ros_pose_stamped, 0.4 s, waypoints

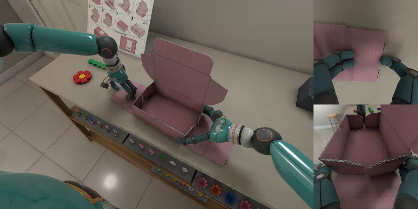R 509 -104 791, 10 87 -48, 99 -11 0, 126, tips 0 -82 140, 12 84 139, -12 80 142. L 531 221 763, 0 -6 -100, 10 99 -6, 53, tips 0 39 130, 12 -32 131, -12 -32 131. Base. Camera 206 -155 1320, 49 31 -81, 48 -87 -4
right_pose: {position: {x: 0.5091, y: -0.1043, z: 0.7914}, orientation: {x: -0.640, y: -0.573, z: -0.381, w: 0.341}}
right_gripper: {position: 0.1261}
right_thumb: {thumb_x: 0.0000, thumb_y: -0.0822, thumb_z: 0.1400}
right_index: {index_x: 0.0115, index_y: 0.0839, index_z: 0.1387}
right_middle: {middle_x: -0.0115, middle_y: 0.0804, middle_z: 0.1419}
left_pose: {position: {x: 0.5310, y: 0.2208, z: 0.7629}, orientation: {x: 0.051, y: 0.998, z: -0.028, w: 0.001}}
left_gripper: {position: 0.0534}
left_thumb: {thumb_x: 0.0000, thumb_y: 0.0387, thumb_z: 0.1304}
left_index: {index_x: 0.0115, index_y: -0.0319, index_z: 0.1310}
left_middle: {middle_x: -0.0115, middle_y: -0.0317, middle_z: 0.1309}
base: {forward: 0.0000, left: 0.0000, turn_left: 0.000}

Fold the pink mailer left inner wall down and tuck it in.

right_pose: {position: {x: 0.5092, y: -0.1041, z: 0.7874}, orientation: {x: -0.640, y: -0.575, z: -0.379, w: 0.342}}
right_thumb: {thumb_x: 0.0000, thumb_y: -0.0643, thumb_z: 0.1470}
right_index: {index_x: 0.0115, index_y: 0.0824, index_z: 0.1397}
right_middle: {middle_x: -0.0115, middle_y: 0.0490, middle_z: 0.1510}
left_pose: {position: {x: 0.5300, y: 0.2104, z: 0.7860}, orientation: {x: 0.057, y: 0.998, z: -0.033, w: 0.001}}
left_gripper: {position: 0.0384}
left_thumb: {thumb_x: 0.0000, thumb_y: 0.0287, thumb_z: 0.1293}
left_index: {index_x: 0.0115, index_y: -0.0324, index_z: 0.1306}
left_middle: {middle_x: -0.0115, middle_y: -0.0322, middle_z: 0.1304}
base: {forward: 0.0002, left: 0.0005, turn_left: 0.000}
